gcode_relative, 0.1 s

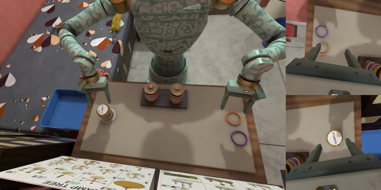R 552 -303 148, 41 6 -91, 16 -99 0, 78. L 542 295 149, 43 -5 -90, -13 -99 0, 78. Base. Camera 829 23 785, -45 -17 -88, -13 98 -12

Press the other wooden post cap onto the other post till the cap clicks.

M2
